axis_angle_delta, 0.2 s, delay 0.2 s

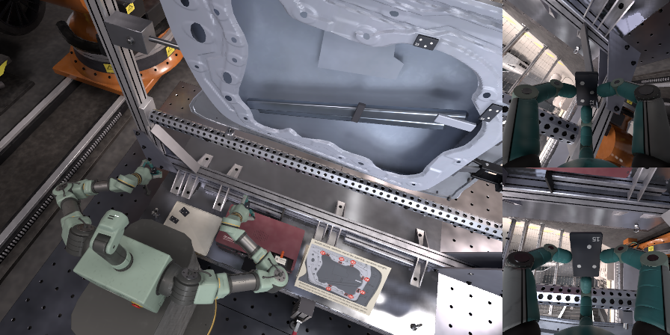R 523 -250 741, 76 0 -64, 26 91 31, 44, tips 0 -31 133, 27 15 133, -25 14 132. L 523 265 740, 76 0 -65, -59 40 -70, 33, tips 0 26 133, 21 -12 133, -21 -12 133. Base. Camera -102 -472 2155, 50 17 -85, 37 -93 4

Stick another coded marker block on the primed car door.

right position: 0.0 0.2 0.0; rotation: -0.93 0.33 -0.16 0.1; gripper: 3.0; thumb: 0.0 0.3 -0.1; index: -0.3 -0.3 -0.2; middle: 0.2 -0.1 -0.1
left position: 0.0 0.1 0.0; gripper: 1.8; thumb: 0.0 -0.4 -0.2; index: -0.4 0.5 -0.3; middle: 0.1 0.1 -0.1
base: 0.0 -2.7 0.0
